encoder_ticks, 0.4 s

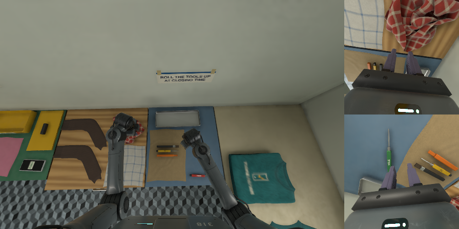R joints -9 4 -24 100 -5 -91 -10, 341 -99 80, 0 0 -100, -64 77 0, 32. L joints -2 -4 7 99 -30 -97 -68, 412 237 115, 0 0 -100, 100 0 0, 30. Torso joints 612. Base. Head 0 69. Camera 216 0 919, 36 0 -93, 0 -100 0
1949,2091,1771,3188,1988,1013,1935,32,2023,2006,2132,3172,1708,944,1276,30,612,0,0,2048,2049,2830

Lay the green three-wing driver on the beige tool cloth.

1950,2084,1827,3170,2043,1032,1989,32,2023,2006,2132,3172,1708,943,1276,30,612,0,0,2048,2050,2830
